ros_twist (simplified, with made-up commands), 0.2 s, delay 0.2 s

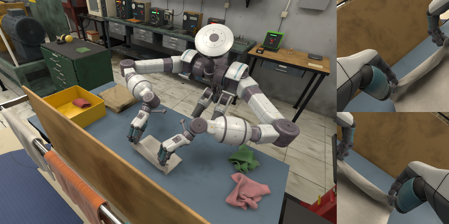R 842 -73 77, 36 5 -93, 92 11 37, 0, tips 22 51 151, 29 73 154, 6 70 153. L 854 136 76, 35 -10 -93, -89 27 -36, 0, tips 21 -51 152, 30 -67 154, 6 -66 154. Base. Camera 1312 462 825, -65 -45 -61, -60 80 5

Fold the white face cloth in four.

right_twist: {linear: {x: -0.075, y: 0.008, z: -0.028}, angular: {x: 0.04, y: -0.28, z: 0.00}}
right_gripper: {position: 0.000}
right_thumb: {thumb_x: 0.000, thumb_y: 0.000, thumb_z: 0.000}
right_index: {index_x: 0.000, index_y: 0.000, index_z: 0.000}
right_middle: {middle_x: 0.000, middle_y: 0.000, middle_z: 0.000}
left_twist: {linear: {x: -0.078, y: 0.003, z: -0.028}, angular: {x: -0.08, y: -0.26, z: 0.01}}
left_gripper: {position: 0.000}
left_thumb: {thumb_x: 0.000, thumb_y: 0.000, thumb_z: 0.000}
left_index: {index_x: 0.000, index_y: 0.000, index_z: 0.000}
left_middle: {middle_x: 0.000, middle_y: 0.000, middle_z: 0.000}
cmd_vel: {linear: {x: 0.000, y: 0.000}, angular: {z: 0.00}}
